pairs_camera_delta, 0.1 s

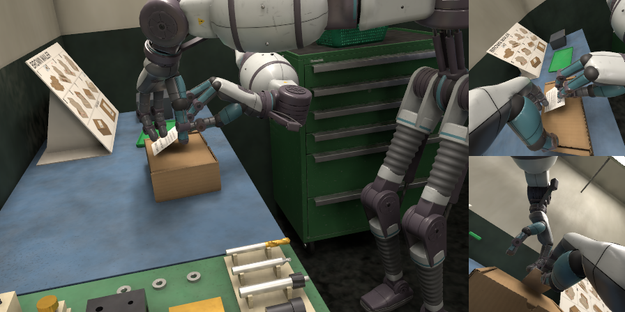R -101 -76 932, -83 55 1, -50 -75 -43, 0, tips 22 48 153, 30 64 154, 6 64 154. L -132 -49 862, 15 94 30, 64 14 -75, 69, tips 22 -13 153, 29 -102 154, 6 -102 154. Base. Camera 1243, -9 -92 -38

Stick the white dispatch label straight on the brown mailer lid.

R: position x=+5 y=+10 z=+7 rotation rx=+0.0 ry=+0.0 rz=+0.0 thumb thumb_x=+3 thumb_y=+13 thumb_z=-4 index index_x=-1 index_y=-9 index_z=-3 middle middle_x=+0 middle_y=-5 middle_z=-2 | L: position x=-7 y=+6 z=+33 rotation rx=-0.1 ry=+0.0 rz=+0.1 grip=+1 thumb thumb_x=+0 thumb_y=+0 thumb_z=+0 middle middle_x=+0 middle_y=-1 middle_z=+0 | base forward=+0 left=+0 turn_left=+0.0
